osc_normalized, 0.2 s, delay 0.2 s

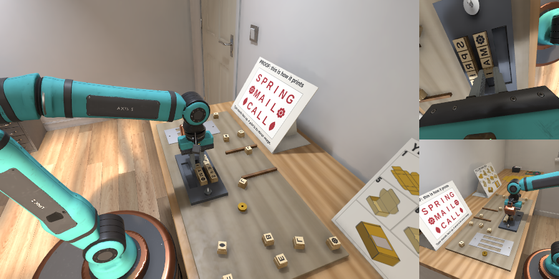R 421 107 873, 0 0 -100, -97 -24 0, 19. Camera 424 -503 1419, 6 81 -58, 100 -9 -2

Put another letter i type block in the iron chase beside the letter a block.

[0.000, -0.002, -0.002, 0.000, 0.000, 0.000, 0.76]
